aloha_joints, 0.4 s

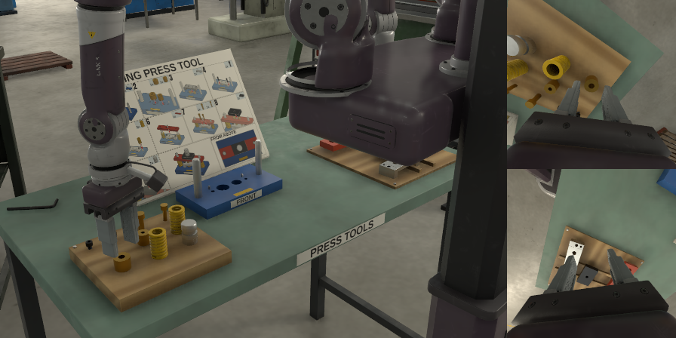R joints 17 24 49 109 -4 -3 46, 298 -261 125, 0 0 -100, 86 52 0, 58. L joints 36 50 35 89 0 7 -20, 342 393 55, -1 0 -100, -28 96 0, 42. Torso joints 887. Base. Camera -466 813 594, 67 -61 -42, -68 -73 -2
[0.626, 0.881, 0.603, 1.546, -0.003, 0.117, -0.343, 0.44, 0.301, 0.422, 0.862, 1.909, -0.071, -0.049, 0.797, 0.62, 0.887, 0.000, 0.000, 0.000]

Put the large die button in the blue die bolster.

[0.626, 0.880, 0.603, 1.547, -0.004, 0.117, -0.342, 0.44, 0.513, 0.587, 0.922, 1.772, -0.013, -0.141, 0.835, 0.62, 0.887, 0.000, 0.000, 0.000]
